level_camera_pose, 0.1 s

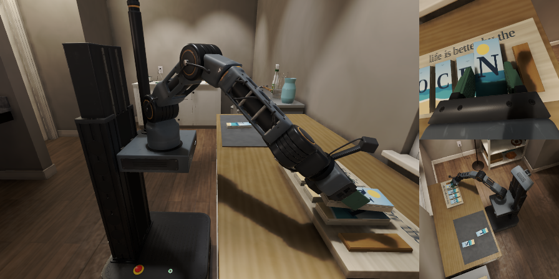R 325 290 382, 79 61 -2, -9 9 -99, 56. Base. Camera 1183, 0 38 93, 100 1 0
R581573346579561498491509401056 B500500500

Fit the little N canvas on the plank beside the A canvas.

R581574333582558497493504400046
